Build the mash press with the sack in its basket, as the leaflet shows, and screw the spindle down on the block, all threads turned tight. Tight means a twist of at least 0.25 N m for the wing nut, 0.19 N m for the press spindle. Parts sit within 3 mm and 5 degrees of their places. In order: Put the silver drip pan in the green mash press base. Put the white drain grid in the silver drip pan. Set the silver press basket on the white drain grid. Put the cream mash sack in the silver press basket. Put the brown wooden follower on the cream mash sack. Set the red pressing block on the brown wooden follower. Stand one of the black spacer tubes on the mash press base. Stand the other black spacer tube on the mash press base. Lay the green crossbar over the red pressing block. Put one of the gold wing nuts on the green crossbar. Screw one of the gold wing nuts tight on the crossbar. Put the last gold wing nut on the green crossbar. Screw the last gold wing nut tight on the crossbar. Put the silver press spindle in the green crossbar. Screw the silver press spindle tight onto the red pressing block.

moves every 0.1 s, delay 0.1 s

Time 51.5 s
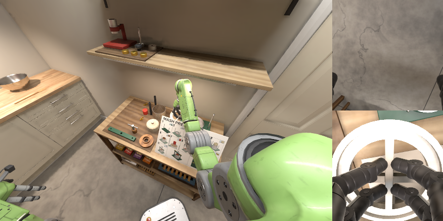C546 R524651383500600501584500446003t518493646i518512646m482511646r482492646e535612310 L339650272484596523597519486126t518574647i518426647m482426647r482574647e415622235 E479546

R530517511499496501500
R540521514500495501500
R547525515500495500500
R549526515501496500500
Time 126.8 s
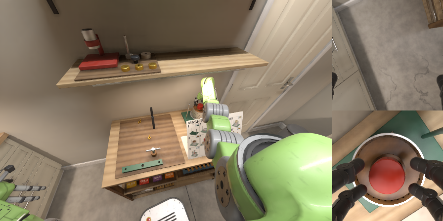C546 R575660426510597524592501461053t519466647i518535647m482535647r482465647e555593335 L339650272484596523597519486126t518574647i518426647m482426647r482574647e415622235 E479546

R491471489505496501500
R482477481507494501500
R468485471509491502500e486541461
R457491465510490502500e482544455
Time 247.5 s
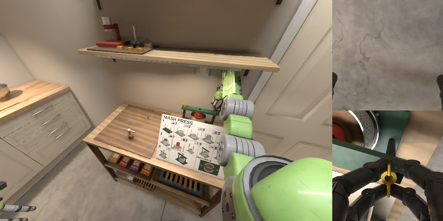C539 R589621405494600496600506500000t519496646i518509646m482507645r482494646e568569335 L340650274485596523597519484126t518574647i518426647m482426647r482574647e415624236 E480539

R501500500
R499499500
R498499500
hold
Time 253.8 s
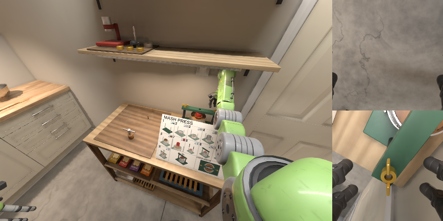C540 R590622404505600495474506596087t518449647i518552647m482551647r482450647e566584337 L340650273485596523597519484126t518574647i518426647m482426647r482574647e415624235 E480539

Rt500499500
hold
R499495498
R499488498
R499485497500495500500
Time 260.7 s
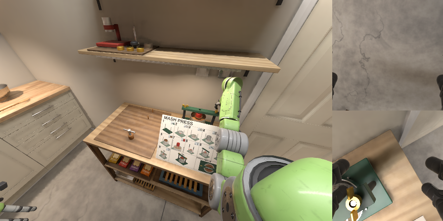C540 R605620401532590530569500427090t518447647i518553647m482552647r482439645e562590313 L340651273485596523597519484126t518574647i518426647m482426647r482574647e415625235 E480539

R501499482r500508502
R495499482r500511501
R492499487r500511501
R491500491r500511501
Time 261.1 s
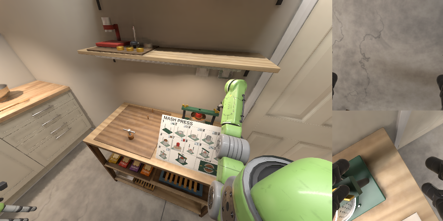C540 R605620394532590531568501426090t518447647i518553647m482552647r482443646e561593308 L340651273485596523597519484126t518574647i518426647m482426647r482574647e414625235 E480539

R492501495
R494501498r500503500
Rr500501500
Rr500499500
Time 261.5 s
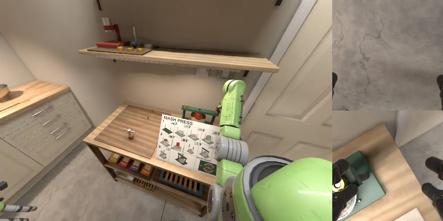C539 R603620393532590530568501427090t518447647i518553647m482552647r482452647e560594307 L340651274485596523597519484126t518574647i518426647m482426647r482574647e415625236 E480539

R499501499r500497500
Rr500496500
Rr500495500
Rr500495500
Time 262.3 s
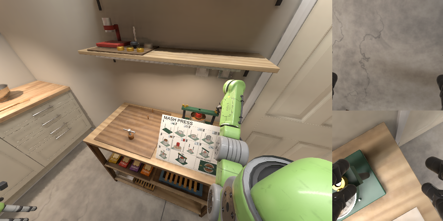C539 R603620393532590530568501427090t518447647i518553647m482552647r482450647e560594307 L340651274485596523597519484126t518574647i518426647m482426647r482574647e414625236 E480539

Rr500493499
Rr500493499
Rr500493499
hold
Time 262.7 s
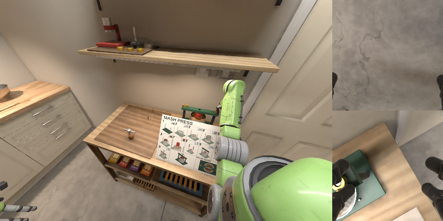C539 R603620393531590530568500427090t518447647i518553647m482552647r482448647e560594307 L340651274485596523597519484126t518574647i518426647m482426647r482574647e414625236 E480539

hold
Rr500494499
hold
R497500500r500494499
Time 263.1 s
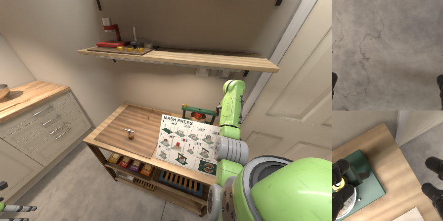C539 R603620393532590530569500427090t518447647i518553647m482552647r482447647e560594307 L340651274485596523597519484126t518574647i518426647m482426647r482574647e414625236 E480539

R493500499
R488500501
R485500504r500495499
R486499509
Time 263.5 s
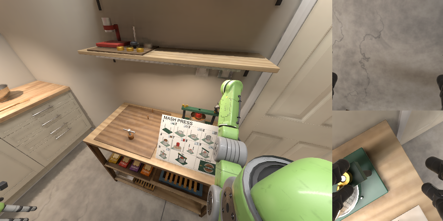C539 R599621393532590530568500427090t518447647i518553647m482552647r482446647e558594307 L340651274485596523597519484126t518574647i518426647m482426647r482574647e414625236 E480539

R491499514
R498499517
R505499517
R512499513
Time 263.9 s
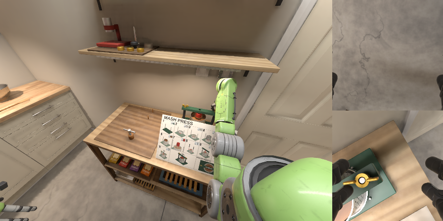C539 R597621400532590530568500427090t518447647i518553647m482552647r482445646e558593311 L340651274485596523597519484126t518574647i518426647m482426647r482574647e415625236 E480539

R517499507r500498500
R518500500r500501501
R518500493r500504501
R515499488r500506501
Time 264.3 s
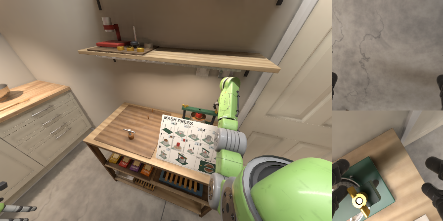C540 R603621402532590530569500427090t518447647i518553647m482552647r482439645e561590314 L340651273485596523597519484126t518574647i518426647m482426647r482574647e415625235 E480539

R510500484r500508501e502502489 Le499501501
R503500481r500510502
R496499481r500511502
R490499484r500512502
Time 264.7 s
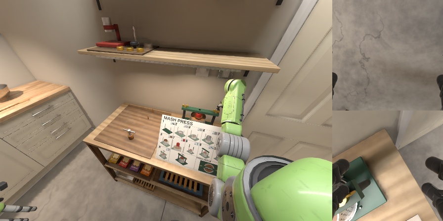C540 R606621395532590530568501427090t518447647i518553647m482552647r482441646e562592309 L340651273485596523597519484126t518574647i518426647m482426647r482574647e414625235 E480539

R484501488r500511501
R481501495
R482501503
R485501509r500498500
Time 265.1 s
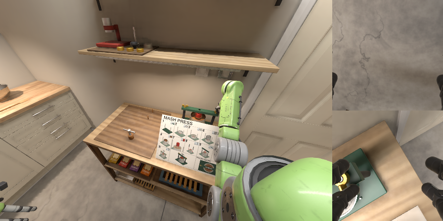C539 R600621393532590530568501427090t518447647i518553647m482552647r482455647e558594306 L340651274485596523597519484126t518574647i518426647m482426647r482574647e414625236 E480539

R489501514r500495499
R496500516r500493499
R502500516r500490499
R508499514r500488499
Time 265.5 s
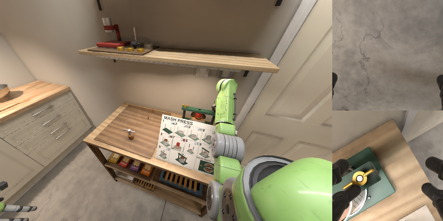C539 R596621399532590530568500427090t518447647i518553647m482552647r482456647e557593310 L340651274485596523597519484126t518574647i518426647m482426647r482574647e415625236 E480539

R510499509r500488500
R509499504r500492500
R507499500r500496500
R505499499
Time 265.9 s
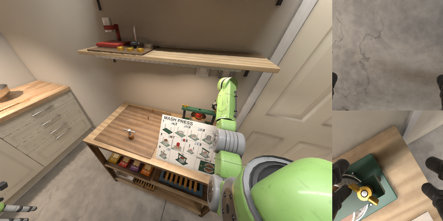C539 R599621402531590530569500427090t518447647i518553647m482552647r482443646e559591313 L340651273485596523597519484126t518574647i518426647m482426647r482574647e414625235 E480539

Rr500501500
Rr500503500
Rr500504500
Rr500505501
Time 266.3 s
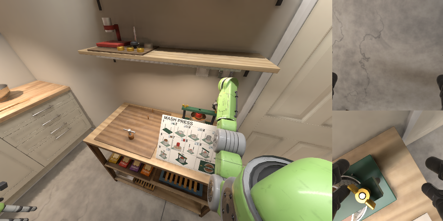C539 R600621402532590530569500427090t518447647i518553647m482552647r482442646e560591314 L340651273485596523597519484126t518574647i518426647m482426647r482574647e415625235 E480539

hold
Rr500505501
Rr500505501
R501498499500500500500t500502500i500498500m500498500r500502500
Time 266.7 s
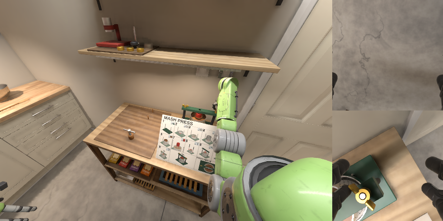C539 R600621402532590530569500427090t518447647i518553647m482552647r482444646e560591314 L340651273485596523597519484126t518574647i518426647m482426647r482574647e415625235 E480539

R500491499499499500500t500507500i500493500m500493500r500501500
R498485498498496501500t500511500i500489500m500489500
R495488499495491503500i500489500m500489500e504489508
R493496501491485504500t500506500i500489500m500489500e506488512 Le499502501
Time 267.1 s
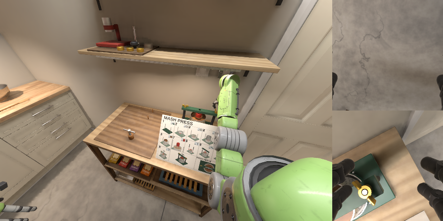C539 R599617402529591529572499430074t518455647i518545647m482545647r482444646e560588314 L340651273485596523597519484126t518574647i518426647m482426647r482574647e414625235 E480539

R491500503488479506500t500503500i500488500m500488500e509484517
R489502504485474508500t500503500i500488500m500488500e511481522 Le499501501
R488502504484472508500t500506500i500488500m500488500e511479525
R488502504485472508500t500511500i500487500m500487500
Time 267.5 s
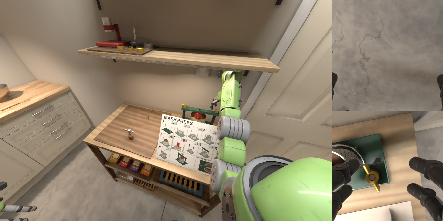C539 R594618403513598517591495459056t518460647i518532647m482532647r482444646e563581321 L340651273485596523597519484126t518574647i518426647m482426647r482574647e414626236 E480539

R490501503487476507500t500512500i500488500m500492500e507477523
R492501501490481506500t500512500i500494500m500494500e505485521
R495502500495489503500t500512500i500496499m500496499e502495512
R498504499t500507498i500488496m500486496r500515501e500504504
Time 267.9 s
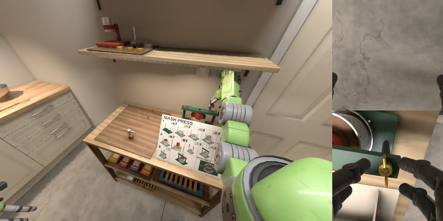C540 R590619405500600500600500491030t518475647i518521647m482521647r482444646e567572331 L340651273485596523597519484126t518574647i518426647m482426647r482574647e414626235 E480539

R499508498500500500500t500502500i500499500m500498500r500503500e500509501
R500508498t500502500r500506500e500508501
R500507498r500506500
R500504498r500511499
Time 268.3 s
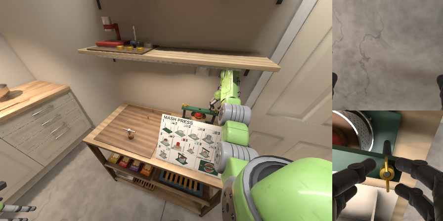C539 R590621405500600500600500492022t518480646i518518646m482517647r482451647e567573332 L340650273485596523597519484126t518574647i518426647m482426647r482574647e414625235 E480539

Rm500501500r500512500
R500500499r500512500
Rr500512500
Rr500512500
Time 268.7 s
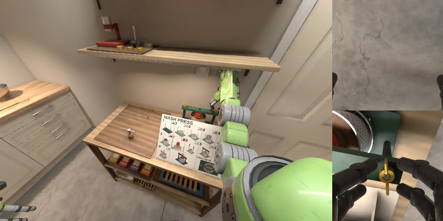C539 R590622405500600500600500492022t518481646i518519647m482519647r482465647e567574332 L340650273485596523597519484126t518574647i518426647m482426647r482574647e414625235 E480539

Rt500502500i500497500m500497500r500505500
R500499498500498500500t500504500i500495500m500495500r500505500
R499499498500497500500t500504500i500494500m500495500r500505500
R499499499500498500500t500504500i500494500m500494500
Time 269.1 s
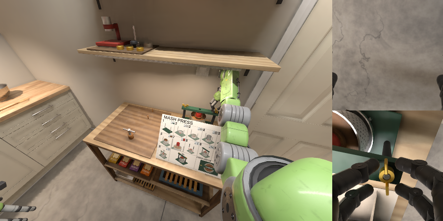C539 R590622405500600500600500494016t518484646i518516647m482516647r482474647e567574332 L340650273485596523597519484126t518574647i518426647m482426647r482574647e414625235 E480539

Rt500504500i500494500m500494500r500505500
Rt500504500i500494500m500494500r500505500
R500499498500503500500t500504500i500494500m500494500r500505500
R500499498500520500500t500504500i500494500m500494500r500505500
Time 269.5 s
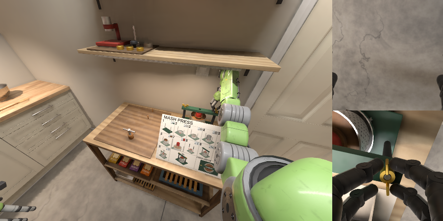C539 R590622405500600500600500495005t518489646i518509647m482509647r482480647e567574332 L340650273485596523597519484126t518574647i518426647m482426647r482574647e414625235 E480539

R500499498500539500500t500504500m500499499r500505500
R500500498500547500500t500500499i500498499m500499499r500505500
R499500498500549500500r500505500
R499500498500549500500t500500499r500505500
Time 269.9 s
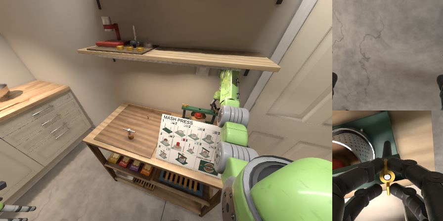C539 R590622405500600500581500441002t518489647i518507647m482510647r482486647e567576333 L340650273485596523597519484126t518574647i518426647m482426647r482574647e414625235 E480539

R499500499500549500500r500505500
R500499499500548500500t500500501r500505500
R500499499500547500500r500505500
R499500499500540500500r500505500
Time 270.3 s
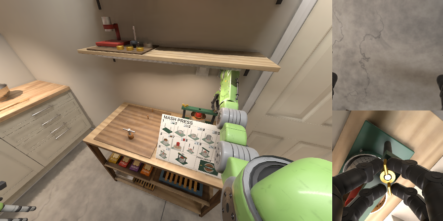C539 R590622405500600500520500402003t518488647i518507647m482511648r482491647e567580334 L340650273485596523597519484126t518574647i518426647m482426647r482574647e414625236 E480539

R499500499500531500500t500513494i500482491m500480490r500516491
R499499499500524500500t500524486i500468479m500465478r500530480
R500499499500518500500t500530481i500460469m500456468r500537470
R499498499500510499500t500528482r500536472
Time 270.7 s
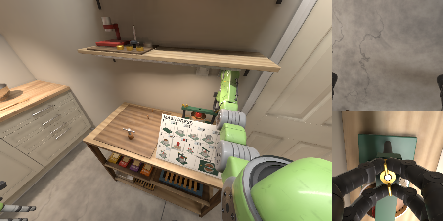C539 R590623405499600500475500403000t518491646i518505646m482509647r482495645e567582334 L340650273485596523597519484126t518574647i518426647m482426647r482574647e414625236 E480539

Rt500527483
R499498499501500500500m500459470
hold
hold
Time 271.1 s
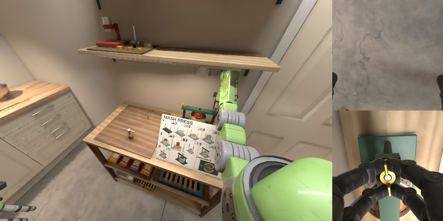C539 R590623405500600500469500405000t518491646i518505646m482509646r482495645e567583334 L340650273485596523597519484126t518574647i518426647m482426647r482574647e414625236 E480539

R500498499500512500500e499500501 Le502494500
R500498499500524500500
R499498500500527500500
R499498500500526500500
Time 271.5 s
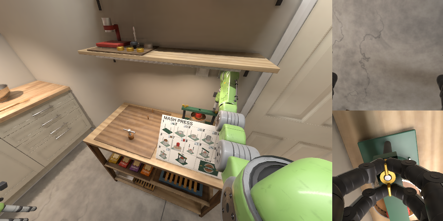C539 R590624405500600500448499415000t518492646i518505646m482509646r482495645e567585335 L340651273485596523597519484126t518574647i518426647m482426647r482574647e414625235 E480539

R499498500501516500500
hold
R500498500500501499500
hold
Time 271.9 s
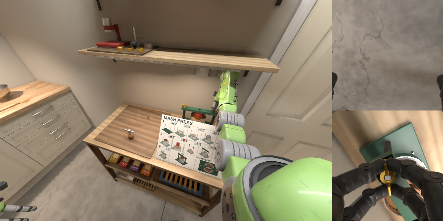C539 R590624405500600500432500427000t518492646i518505646m482509646r482495645e567585335 L340651274485596523597519484126t518574647i518426647m482426647r482574647e414625236 E480539

hold
R500498500501499500500
hold
hold
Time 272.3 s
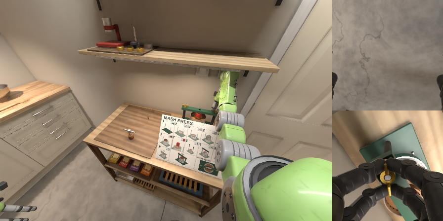C539 R590624405500600500432500427000t518492646i518505646m482509646r482495645e567585335 L340651274485596523597519484126t518574647i518426647m482426647r482574647e415625236 E480539

hold
R500498500500511500500
R500498500500523500500
R500498500500528500500
R500498500500527499500i500460469
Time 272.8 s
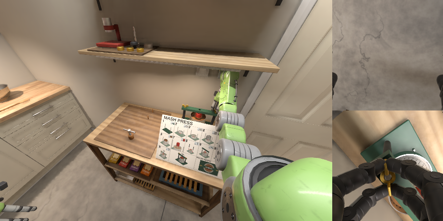C539 R590624405499600500420499440000t518492646i518505646m482509646r482495645e568585335 L340651274485596523597519484126t518574647i518426647m482426647r482574647e415625236 E480539

R500498500501516499500
R500498500501505500500
hold
hold
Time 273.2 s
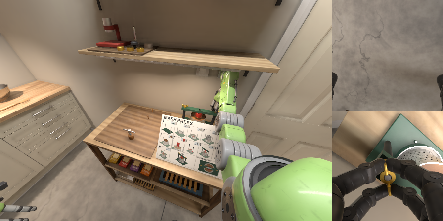C539 R590624405500600500407500462000t518491646i518505646m482509646r482495645e568586335 L340651274485596523597519484126t518574647i518426647m482426647r482574647e415625236 E480539

R500497500500512499500
R500498500500524499500
R500498500500528500500
R500497500500526500500
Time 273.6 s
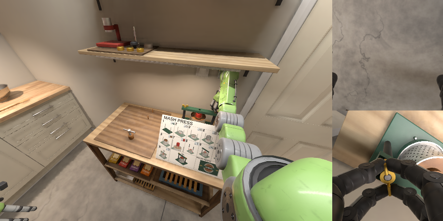C539 R590624405500600500402500480000t518491646i518505646m482509646r482495645e567586335 L340651274485596523597519484126t518574647i518426647m482426647r482574647e415625236 E480539

R500497500501516500500
hold
R500497500500501500500
hold
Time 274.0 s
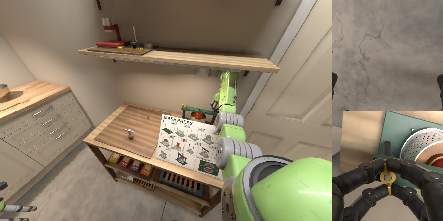C539 R590624405500600500400500505000t518491646i518504646m482509646r482495645e568587335 L340651274485596523597519484126t518574647i518426647m482426647r482574647e415625236 E480539

hold
R500497500500512499500
R500497500500524499500
R501497500501528500500
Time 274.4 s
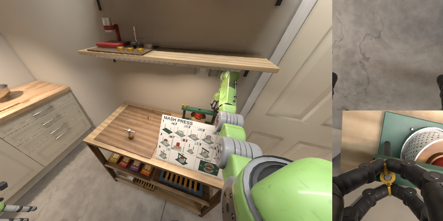C539 R590624405500600499401500512000t518491646i518504646m482509646r482496645e567587336 L340651274485596523597519484126t518574647i518426647m482426647r482574647e415625236 E480539

R501497500501527500500
R501497500500517500500i500462469r500535474
hold
hold
